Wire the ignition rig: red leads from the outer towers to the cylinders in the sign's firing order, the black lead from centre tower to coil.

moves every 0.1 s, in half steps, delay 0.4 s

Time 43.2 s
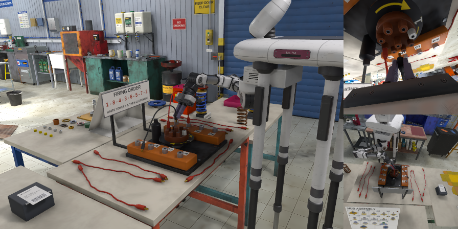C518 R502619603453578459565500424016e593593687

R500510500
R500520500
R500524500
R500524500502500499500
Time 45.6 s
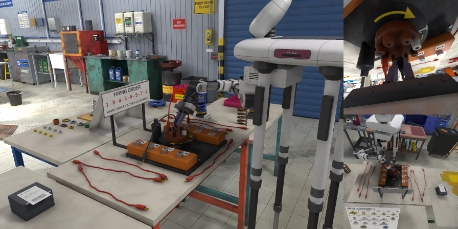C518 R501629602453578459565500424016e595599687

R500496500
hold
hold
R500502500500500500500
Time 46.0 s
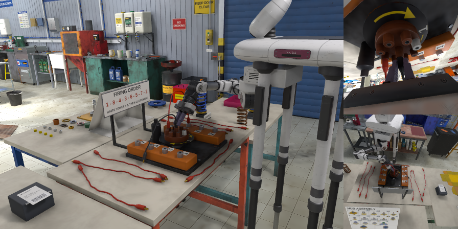C518 R501629602453578459565500424016e595598687

R500508500
hold
hold
R500508500501500497500
hold
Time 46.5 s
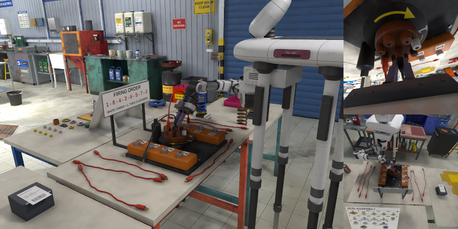C518 R501629602453579460565500424016e594598687

R500504500
R500500500501500497512
hold
hold
hold
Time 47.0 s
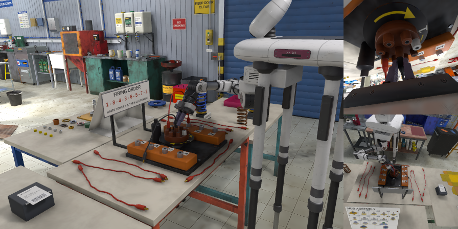C518 R501629602453578460565500424016e594598687

hold
hold
hold
hold
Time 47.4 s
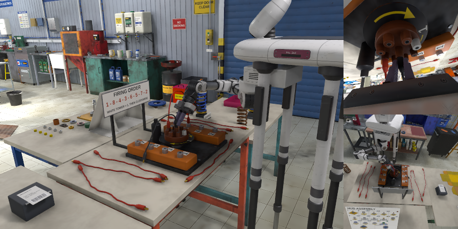C518 R501629603454579460565500424025e594598687

R513486512
R526470522500502500500
R528460522497514493500e533468502
R520456514494524485500
R509452501493530481500
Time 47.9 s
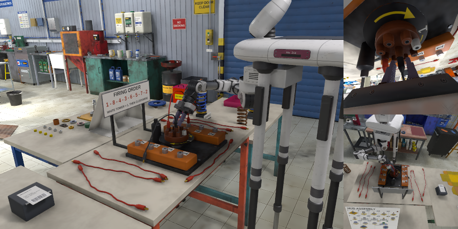C518 R502628603454579460565500424028e595598687

R496448489494534483500
R486448480494536485500
R478450476495536487500e451420485
R472452477493536488500e450418476
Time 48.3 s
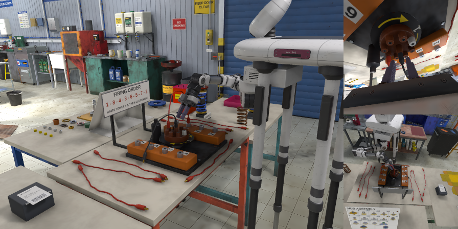C518 R507619606455582464553492416028e599589687

R467454476494536490500
R467458481494536490500
R465464486496536489500
R464468495496536489500e446472478
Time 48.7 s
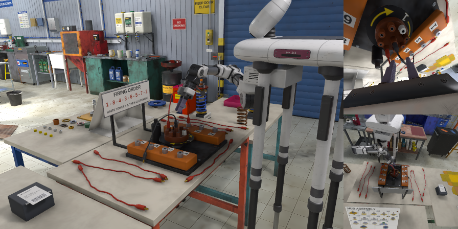C518 R502608602456585473527484405028e589572684

R462474502496536489500e439504485
R462482508493536488500e441512486
R464486512493536488500e456498485
R469490519496536489500e461504487
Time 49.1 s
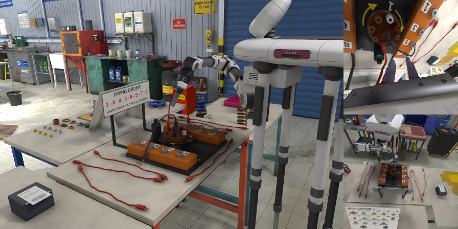C518 R495600599457588482500480402028e578561678

R470494522498534488500e463508488
R470498527496534489500
R471502530496536489500
R477506535496536489500e486494491
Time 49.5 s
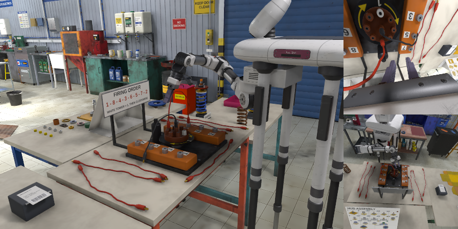C518 R487597602461591490472477407028e567562676

R480510538498536488500e480516497
R482512541498536488500e482518498
R484516543496536489500
R487518544496536489500
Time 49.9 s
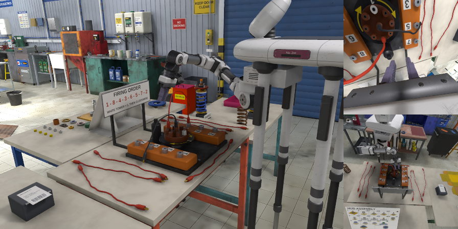C518 R482597608468595496447478418028e563562673

R489520545498536488500
R489524545498536488500
R489524545496538489500
R490526547496538489500
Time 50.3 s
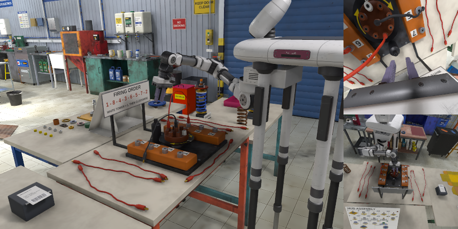C518 R478600617476597501425482436028e560564673

R490526547496536489500e497500499
R489528545496536489500
R491528542496536489500
R491528538496536489500
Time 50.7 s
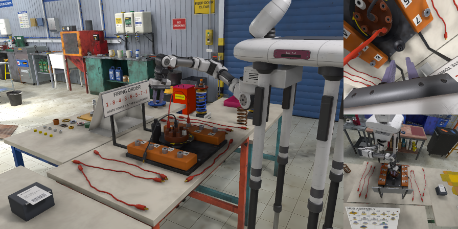C518 R476606627485599504409488460028e559565673

R492524535498536490500
R493520531501536491500
R494516524501536491500e488496492
R496512517502530493500e490490491
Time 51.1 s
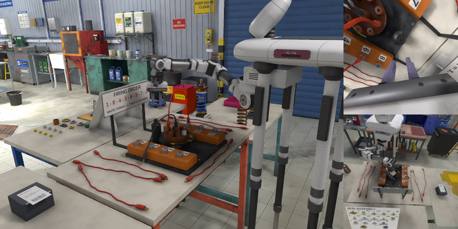C518 R474612636495600503401495486028e558566673

R497506510504524494500e490490491
Re494498496
hold
R500500500500500500500
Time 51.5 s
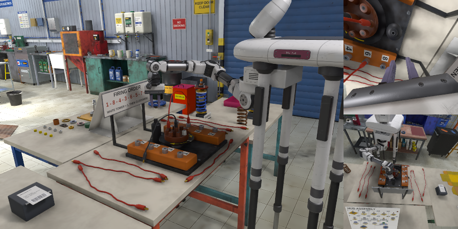C518 R473615641502600504401502511028e556566671

hold
hold
B498503500
B495508500
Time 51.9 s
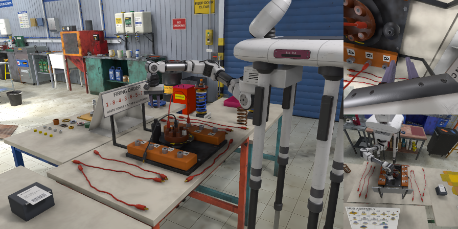C518 R473615642504600505401503517028e555566671

B491514500
B488519500
B485524500
B482529500
B479533499
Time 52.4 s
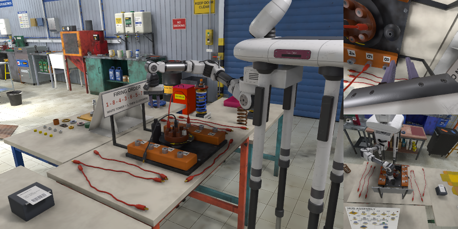C518 R472615638504600505401503516028e554566667

B477536499
B476539500
B475541500
B474543500
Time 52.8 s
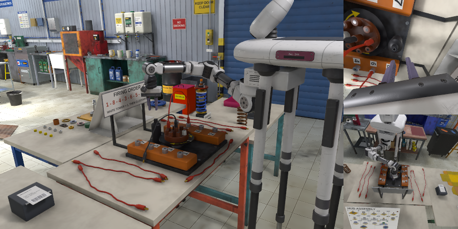C518 R469615625504600505401503516028e551566653

B473543499
B473543499
B474542499
B475540500
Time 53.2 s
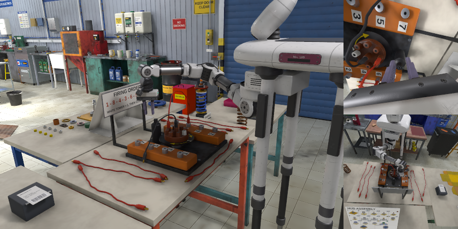C518 R465615605504600505401503517028e547566634

B477538500
B478535500
B481531500
B483527500
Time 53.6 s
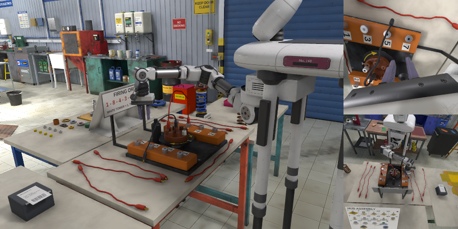C518 R461615584504600506401503517028e543566613

B486522500
B489517500
B493511500
B497506499
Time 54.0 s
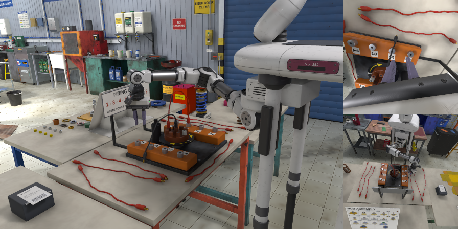C518 R458615570504600506401503517028e540566601

hold
hold
hold
hold
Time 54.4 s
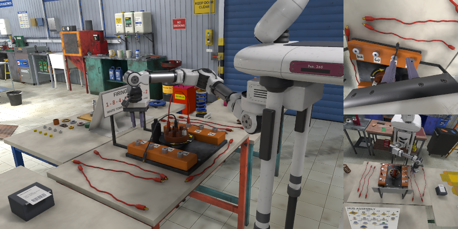C518 R456615562504600506401503517028e539566591

hold
R500504500502506499500
R502506499504514499500
R503514497506524498500
R505520496507530497500
